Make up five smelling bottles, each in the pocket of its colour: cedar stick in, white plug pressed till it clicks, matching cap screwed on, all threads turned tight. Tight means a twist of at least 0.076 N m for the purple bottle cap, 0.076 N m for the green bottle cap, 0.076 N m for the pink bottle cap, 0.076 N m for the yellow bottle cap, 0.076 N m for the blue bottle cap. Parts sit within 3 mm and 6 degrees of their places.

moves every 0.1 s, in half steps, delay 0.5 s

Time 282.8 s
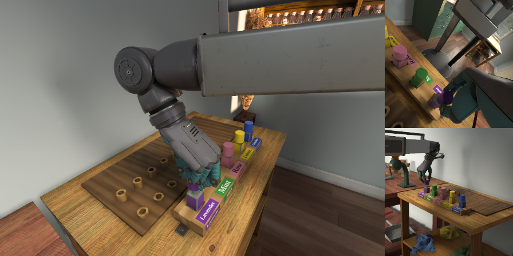C527 R502565320487599508589515457024t514525622i523563623m506563623r492529564l483531557e507510320

hold
R500500503
R500500503500502500500t502513496i499493498m500495498
R500500503500514500500t502513497
R500500503498534501500
R498500501500566500500
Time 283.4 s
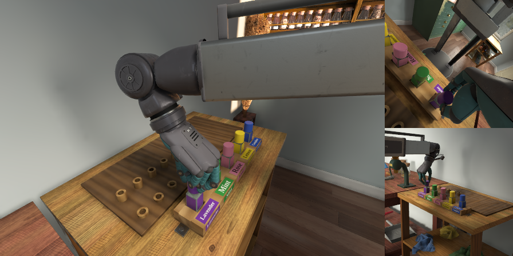C527 R502567320487599508589515457023t514525622i523563623m506563622r492529564l483531557e507511320

R497500502500594500500
R497502502500608500500
R497502502498610501500
R497500502498608501500
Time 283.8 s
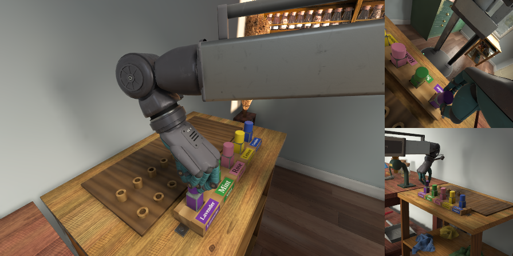C527 R502566320487599508587515453023t514525622i523564623m506563623r492529564l483531557e507511320

R496500505500610500500
R496502505500610500500
R498502504501610502500
R498502504501610502500
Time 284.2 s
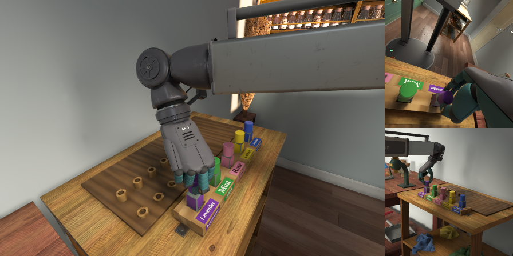C527 R502567320496599515533516407023t514525622i524564623m506563622r492529564l483531557e516511331

R499502506501610502500
R500502507501608502500
R502502506501608502500
R502502506503610500500
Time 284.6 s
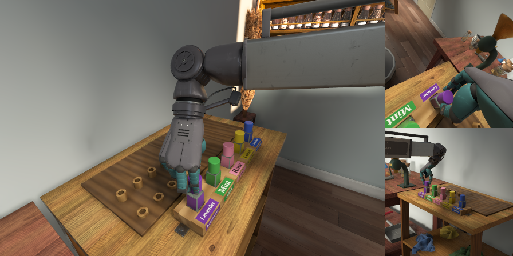C527 R501567320509599513454515412023t514525622i524564623m506563622r492529564l483531557e531510331

R502502506503610500500
R505502506503608500500
R505502506503608500500
R504502505502610499500
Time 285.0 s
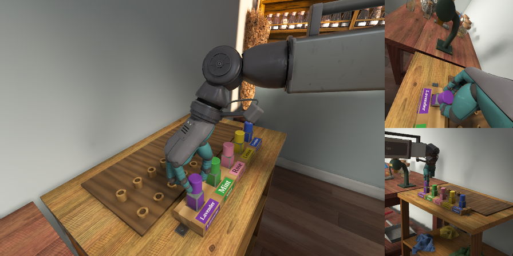C527 R501567321515599502405515474023t514525622i524564623m506563622r492529564l483531557e544510321

R504502502502610499500
R504502502503608498500
R504502502503608498500
R504502502500610497500
